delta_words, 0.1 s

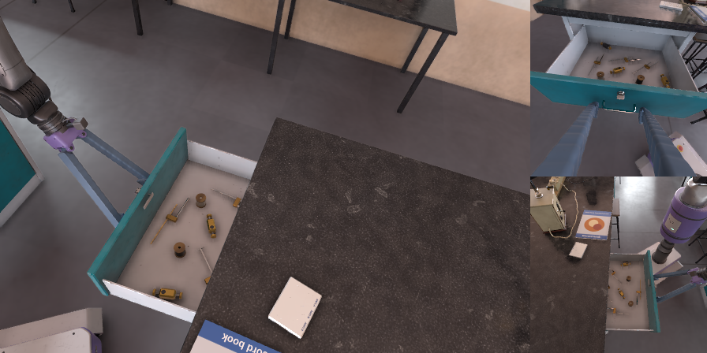R -277 956 580, 53 84 -16, -28 0 -96, 132. Camera 1703, 11 80 60, 99 -13 0

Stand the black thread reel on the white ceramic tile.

R left 4 up 15 away 2 tipaway 0
